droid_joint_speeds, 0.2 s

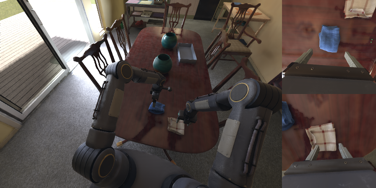R joints -10 57 -8 99 -27 28 27, 473 -144 813, 0 1 -100, 4 -100 -1, 66. L joints -3 66 12 70 -40 54 -52, 581 89 847, 0 0 -100, -100 -6 0, 110. Torso joints 570. Base. Camera 47 23 1577, 59 20 -78, 32 -95 0

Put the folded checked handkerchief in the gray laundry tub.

[0.39, -0.06, 0.15, 0.02, 0.03, -0.07, -0.34, 0.40, -0.19, 0.16, -0.02, -0.09, 0.00, -0.02, 0.17, 0.00, 0.000, 0.000, 0.000, 0.00]
